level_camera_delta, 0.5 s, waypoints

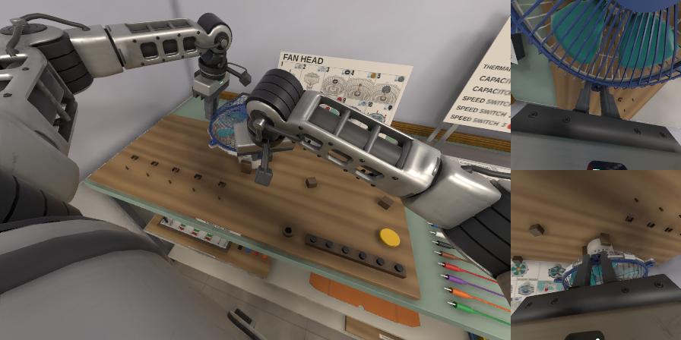R 12 307 335, -6 88 47, -99 1 -15, 18. L -133 305 520, -21 97 10, -37 2 -93, 18. Base. Head 32 47. Camera 477, 0 73 68, 100 0 0

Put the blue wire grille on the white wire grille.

R500501500499499499515 L500502501500499500515 B500500500
